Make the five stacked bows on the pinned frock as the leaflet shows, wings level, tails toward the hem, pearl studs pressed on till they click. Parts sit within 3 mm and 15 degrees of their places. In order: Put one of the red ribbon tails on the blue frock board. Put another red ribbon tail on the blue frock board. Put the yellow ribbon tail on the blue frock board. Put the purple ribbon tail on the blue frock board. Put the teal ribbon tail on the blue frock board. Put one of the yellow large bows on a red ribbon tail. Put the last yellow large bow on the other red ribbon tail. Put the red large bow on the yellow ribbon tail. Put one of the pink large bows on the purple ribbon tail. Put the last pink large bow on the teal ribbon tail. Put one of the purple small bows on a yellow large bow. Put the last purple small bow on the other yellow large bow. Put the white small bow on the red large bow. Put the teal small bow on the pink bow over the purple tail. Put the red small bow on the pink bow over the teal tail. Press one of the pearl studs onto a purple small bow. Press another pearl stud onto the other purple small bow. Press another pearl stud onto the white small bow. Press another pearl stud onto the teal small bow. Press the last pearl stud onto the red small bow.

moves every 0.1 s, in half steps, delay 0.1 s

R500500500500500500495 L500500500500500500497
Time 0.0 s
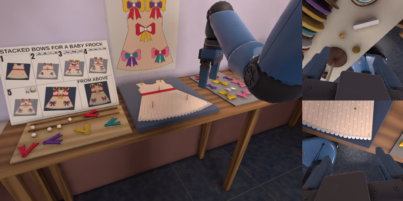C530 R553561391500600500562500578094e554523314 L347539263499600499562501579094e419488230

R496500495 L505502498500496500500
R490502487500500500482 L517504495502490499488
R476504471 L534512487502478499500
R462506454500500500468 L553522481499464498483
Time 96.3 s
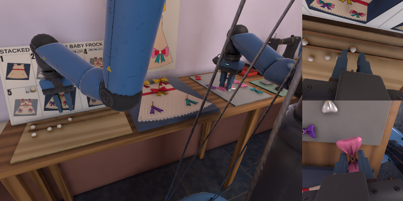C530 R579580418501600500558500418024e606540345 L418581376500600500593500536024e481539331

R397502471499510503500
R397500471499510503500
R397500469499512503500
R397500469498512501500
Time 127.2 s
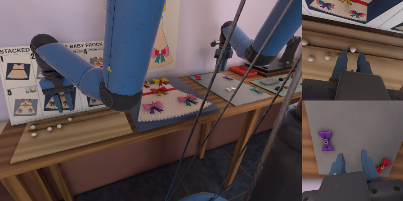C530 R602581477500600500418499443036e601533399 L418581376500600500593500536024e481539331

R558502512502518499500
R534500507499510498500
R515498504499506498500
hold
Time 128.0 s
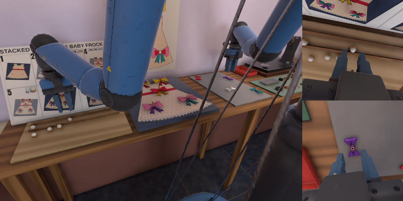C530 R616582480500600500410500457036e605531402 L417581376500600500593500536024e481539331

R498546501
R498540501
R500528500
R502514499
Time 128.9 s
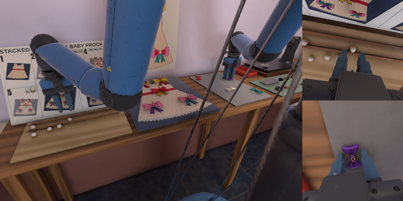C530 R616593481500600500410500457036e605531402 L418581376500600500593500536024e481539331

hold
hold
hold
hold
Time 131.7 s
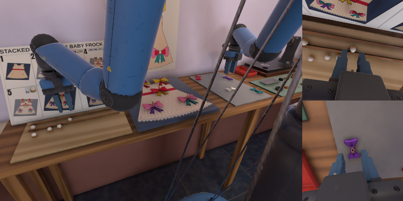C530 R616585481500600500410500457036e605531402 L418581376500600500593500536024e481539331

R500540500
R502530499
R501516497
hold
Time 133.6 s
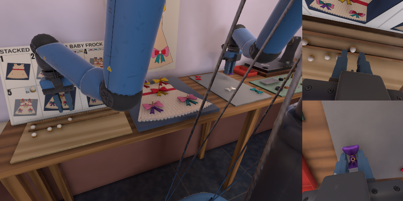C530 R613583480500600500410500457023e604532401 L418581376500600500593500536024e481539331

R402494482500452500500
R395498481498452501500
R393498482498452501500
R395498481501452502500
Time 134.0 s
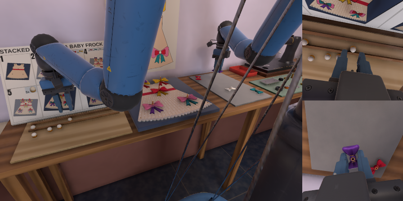C530 R593580477501600500430501429023e597534398 L418581376500600500593500536024e481539331

R396500478501454502500
R394500479498454501500
R395498481498450501500
R395498481501448502500
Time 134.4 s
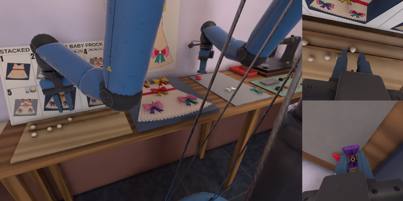C530 R566580472501600500464500407023e588533396 L418581376500600500593500536024e481539331

R395498481501452502500
R396498483498456501500
R395498481498456501500
R397498480501456502500
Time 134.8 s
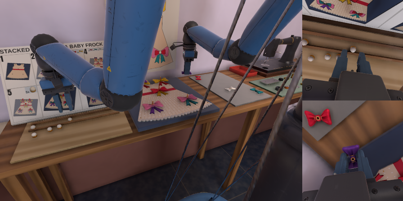C530 R543580468501600500501500400023e578531398 L418581376500600500593500536024e481539331

R404498481501458502500
R417498485501462502500
R440498489501472502500
R464498494500484500500
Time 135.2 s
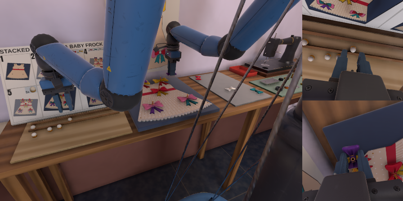C530 R523580464500600500531500405023e570527400 L417581376500600500593500536024e481539331

R483498497498492501500
hold
hold
hold
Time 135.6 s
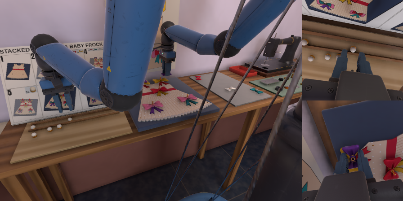C530 R519579463500600500537500407023e568526400 L418581376500600500593500536024e481539331

hold
R488502499
R472506497
R463506495
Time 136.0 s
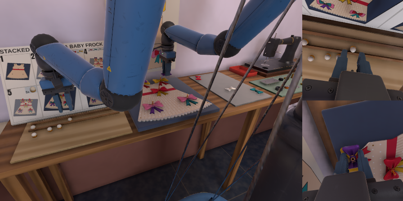C530 R519580463500600500536500407023e568526401 L418581376500600500593500536024e481539331

R464508492
R476508495
R493510499
R500508500
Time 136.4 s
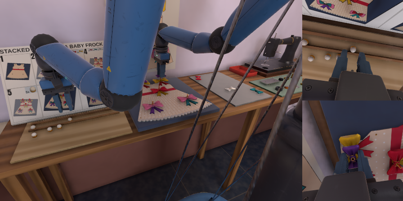C530 R511582462500600500536499407023e564523402 L417581376500600500593500536024e481539331

R502506499
R502512499
R502518499
R500514500
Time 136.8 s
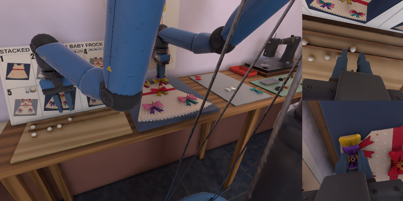C530 R512583462500600500536500407023e564523402 L418581376500600500593500536024e481539331

R500510500
hold
R500500500
hold
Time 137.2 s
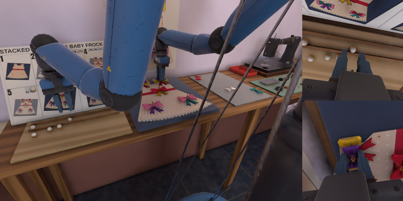C530 R512586462500600500536500407023e564523402 L417581376500600500593500536024e481539331

hold
hold
R500500500502500499515
R500500500502500499511
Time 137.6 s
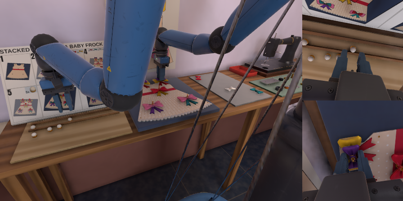C530 R512586462500600500536500407023e564523402 L418581376500600500593500536024e481539331

hold
hold
hold
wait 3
R500488500
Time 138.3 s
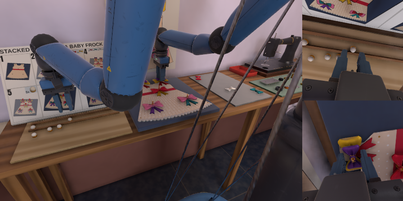C530 R511586462500600500536500407034e564523402 L418581376500600500593500536024e481539331

R504476498
R524470494
R548470490
R572482485498498501500
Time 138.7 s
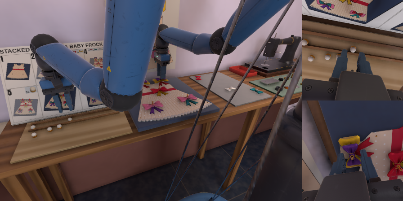C530 R514582462500600500536500407034e565525400 L417581376500600500593500536024e481539331

R590494482498496501504
R598500478500496500500
R598502478499496498500
R597502481499496498500
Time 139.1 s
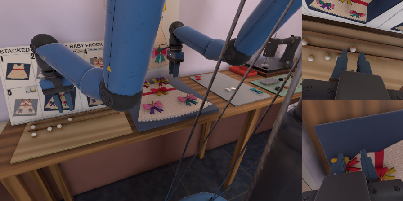C530 R532579458499600500538501408035e577533393 L418581376500600500593500536024e481539331

R597500481
R598500478499496498500
R598500478
R598502480500496500500
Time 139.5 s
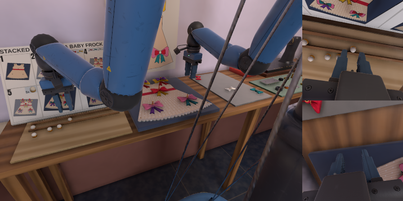C530 R553579453500600500541500409038e588538383 L417581376500600500593500536024e481539331

R597502481500496500503
R597504481499496498500
R597504481
R596506479499498498500
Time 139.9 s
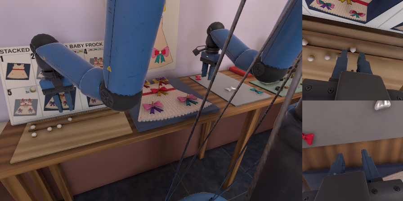C530 R575580449499600500544500410038e596540374 L418581376500600500593500536024e481539331

R594506480499496498496
R589504482
R579504485501498497500
R554504489501498497506
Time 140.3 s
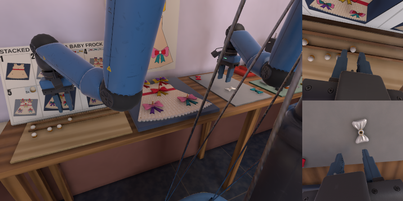C530 R596581444499600500546500411041e599541367 L418581376500600500593500536024e481539331

R532504494499498498500
R517502499
R504500500500500500500
hold
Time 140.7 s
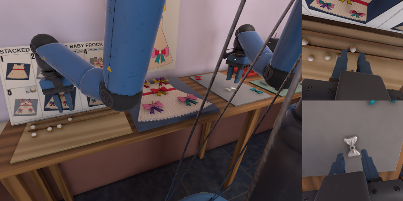C530 R604581443500600500547500412037e600541365 L418581376500600500593500536024e481539331

hold
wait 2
R500512500
R500526500
R500538500500502500500
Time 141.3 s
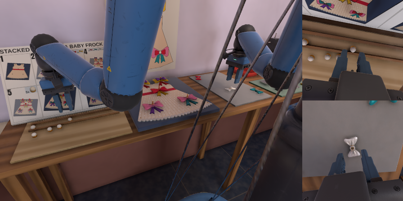C530 R604582443500600500547500412037e600541365 L418581376500600500593500536024e481539331

R500544500
R500540500
R500530500
R499516498
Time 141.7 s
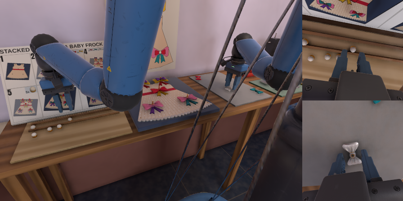C530 R604592443500600500546500411037e600541364 L418581376500600500593500536024e481539331

hold
hold
R500498500500500500463
hold
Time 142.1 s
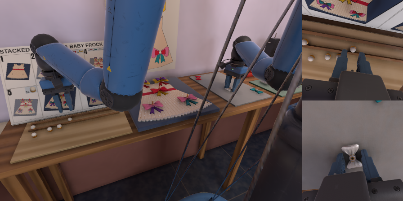C530 R604593443500600500546500411037e600542363 L418581376500600500593500536024e481539331

hold
hold
hold
hold
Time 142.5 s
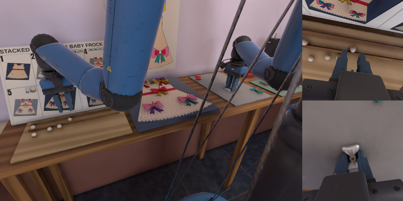C530 R604593443500600500546500411023e600542363 L418581376500600500593500536024e481539331

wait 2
R500488500
R500474500
R496454500
R487440499
